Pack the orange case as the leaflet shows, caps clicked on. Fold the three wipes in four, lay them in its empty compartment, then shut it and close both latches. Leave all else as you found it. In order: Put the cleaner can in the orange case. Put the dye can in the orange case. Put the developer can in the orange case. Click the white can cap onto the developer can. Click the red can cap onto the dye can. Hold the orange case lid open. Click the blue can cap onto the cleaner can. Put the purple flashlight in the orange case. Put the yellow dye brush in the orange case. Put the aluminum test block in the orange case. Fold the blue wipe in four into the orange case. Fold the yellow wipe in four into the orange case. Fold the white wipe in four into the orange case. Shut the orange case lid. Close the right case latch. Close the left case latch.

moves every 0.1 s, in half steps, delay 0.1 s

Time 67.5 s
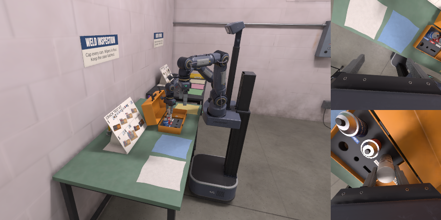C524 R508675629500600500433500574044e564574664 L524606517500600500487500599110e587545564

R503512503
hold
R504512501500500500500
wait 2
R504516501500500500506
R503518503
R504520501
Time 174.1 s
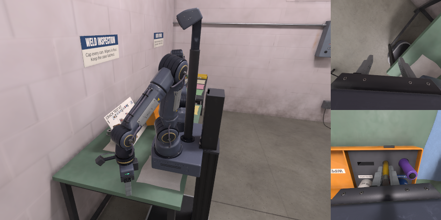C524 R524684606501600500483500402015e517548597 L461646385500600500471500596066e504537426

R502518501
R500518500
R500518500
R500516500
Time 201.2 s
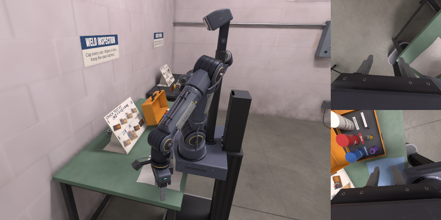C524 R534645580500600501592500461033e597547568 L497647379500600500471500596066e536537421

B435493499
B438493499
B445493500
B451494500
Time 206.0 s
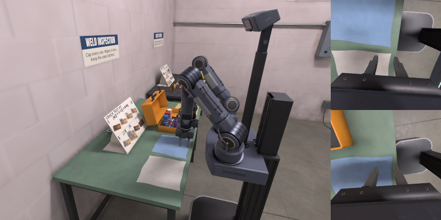C524 R546690557500600500595500470039e554553558 L529678501500600499596500472040e525555458

L503530520
L504530512
L506532508
L506530506
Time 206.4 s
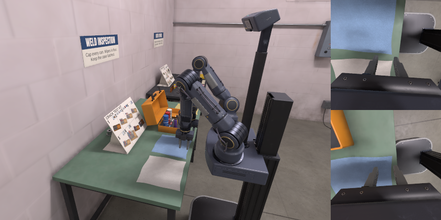C524 R546690557500600500595500470039e554553558 L530686507500600500595500469040e523559466

L503518503
hold
hold
hold
hold
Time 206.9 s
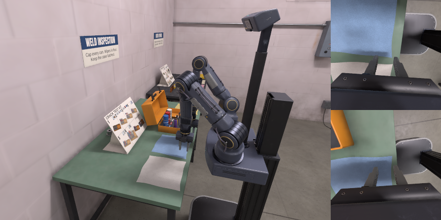C524 R546690557500600500595500470039e554553558 L530689507500600500595500469040e523562470

hold
R503498497 L501500498
hold
R501498496
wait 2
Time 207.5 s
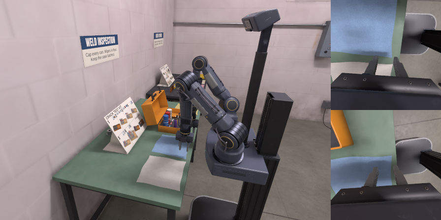C524 R546689557500600500595500470039e554553558 L530689507500600500595500469040e523562470

R499520502 L499520497
R497542503 L496542499
R495552502 L496552501
R495546502 L496546499
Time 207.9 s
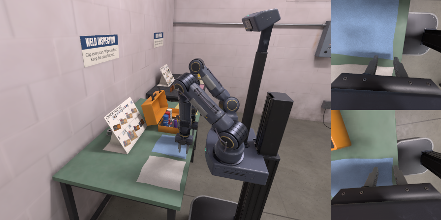C524 R546696557500600500595500470039e549557557 L530696507500600500595500469040e522565474

R499530502 L499532497
R503516499 L501516498
R503510499 L503510499
R501510498 L501508498
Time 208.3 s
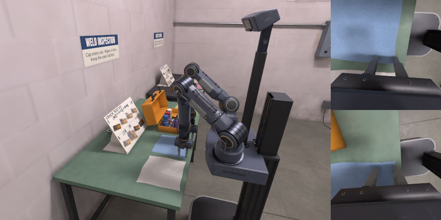C524 R545702557500600500595500470039e542565557 L529702507500600500595500469040e521570479

L501506498
hold
hold
hold
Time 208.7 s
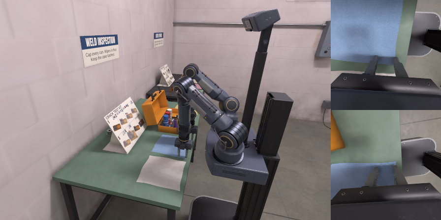C524 R545703557500600500595500470039e540566556 L529703507500600500595500469040e521571480

R498500499500500500494 L500500500500500500493
R496500501 L497500501
R495500502500500500493 L496502501
R496500501500500500493 L496502501
R496500501 L496500501500500500493
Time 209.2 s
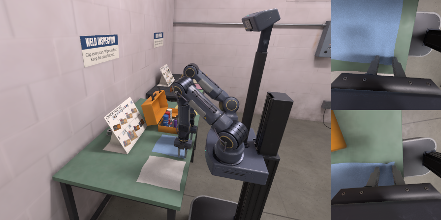C524 R544703558500600500595500470032e541566557 L528703508500600500595500469033e521571480

R496500501500500500493 L494500500
R496500501 L494502500500500500493
R496500501500500500493 L496500501
R496500501 L496500501500500500493
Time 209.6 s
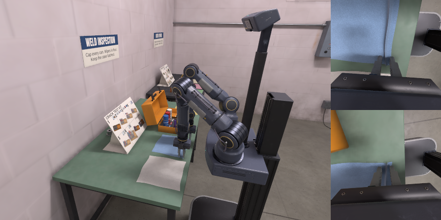C524 R543703558500600500595500470020e541566558 L527703508500600500595500469019e520572479

R496500501500500500495 L496502501
R496500501 L497500501500500500496
R496500501499500502497 L496500501
R496500501 L496502501500500500497
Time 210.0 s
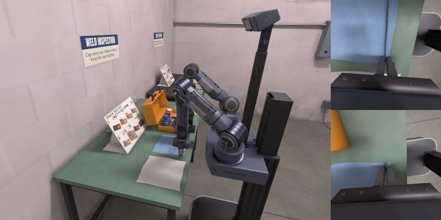C524 R542703558500600500595499470006e541566558 L526703508500600500595500469006e519572478

R496500501 L496500499
hold
R500500500500500500497
R500500500
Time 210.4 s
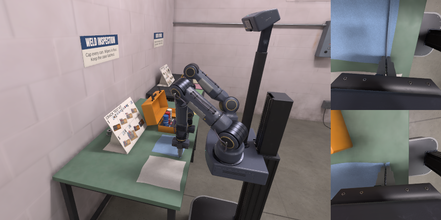C524 R541703559500600500595500470002e541566559 L525703509500600500595500469002e518573477

hold
R501500498502500501504
hold
hold
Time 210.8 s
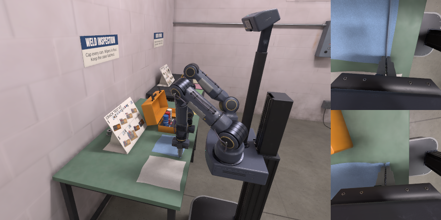C524 R541703559500600500595500469002e541566559 L525703509500600500595500469002e518573477

hold
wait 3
R496486501499500496500 L496488501499500496500
R490474503499500491500 L489474502501498492500
R485468505500498489500 L485466505501498492500
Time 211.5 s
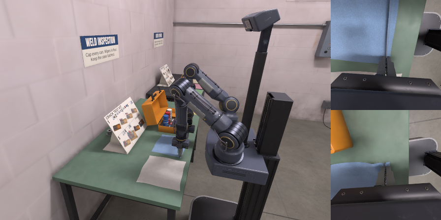C524 R540702559501600500595499469002e542565559 L524702509501600500595499469002e517573475

R483466505501498490500 L483466505501500492500
R481468506501500492500e524482517 L481468506500500489500
R479470505501500492500e520490520 L478470507500498489500
R476472508500500489500e516494516 L476472508500498489500
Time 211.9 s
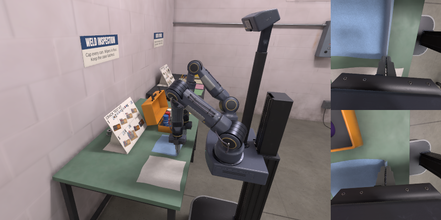C524 R537695560508600500595492470002e548560562 L520695510508600500595492470002e512573465

R474474508500498489500e507498511 L475476506501500492500
R472476507500498489500e503502510 L472478507501500492500
R471480509501500492500 L471480509501500490500
R469484510501500492500 L469482510500498489500
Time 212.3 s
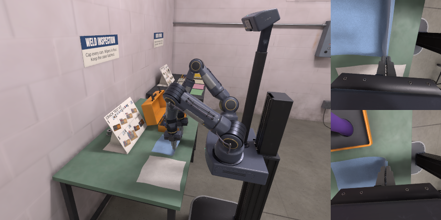C524 R530689562516599500594485471002e551559565 L514689512515599501594485470002e509575458

R467486509501498490500 L469486510499498491500
R467490509501500490500 L467490509499500491500
R471492509501500492500 L469492510501500492500
R481494506499500496500 L481494506502500494500
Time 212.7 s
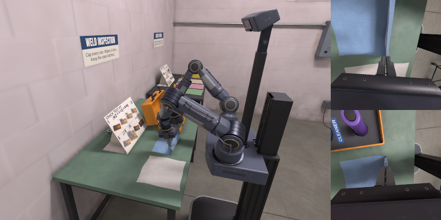C524 R523686564523597501593478471002e548561565 L507686514523597500593478471002e505579455

hold
hold
hold
hold
